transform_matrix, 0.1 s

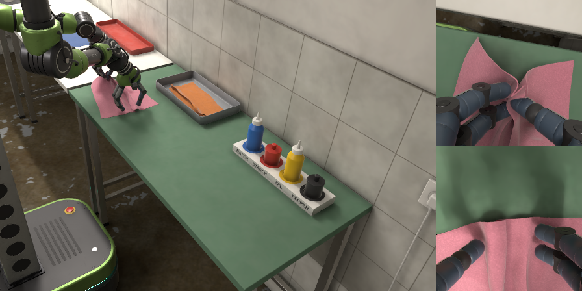R 407 -24 27, -1 0 -100, -99 10 1, 50, tips 0 -34 146, 12 34 146, -12 33 147. L 409 183 58, -1 0 -100, 100 8 -1, 0, tips 0 10 143, 12 -7 143, -12 -2 147. Base. Camera -189 -1252 845, 53 61 -59, 79 -61 8
right matrix: -0.101 -0.995 -0.006 0.407 -0.995 0.101 -0.002 -0.024 0.003 0.006 -1.000 0.027; gripper: 0.050; thumb: 0.000 -0.034 0.146; index: 0.012 0.034 0.146; middle: -0.012 0.033 0.147
left matrix: -0.077 0.997 -0.006 0.409 0.997 0.077 0.000 0.183 0.000 -0.006 -1.000 0.058; gripper: 0.000; thumb: 0.000 0.010 0.143; index: 0.012 -0.007 0.143; middle: -0.012 -0.002 0.147
base: 0.000 0.000 0.000

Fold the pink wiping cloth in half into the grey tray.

right matrix: -0.101 -0.995 -0.004 0.407 -0.995 0.101 -0.002 -0.024 0.003 0.004 -1.000 0.016; gripper: 0.051; index: 0.012 0.034 0.147
left thumb: 0.000 -0.006 0.135; index: 0.012 0.000 0.140; middle: -0.012 0.016 0.137
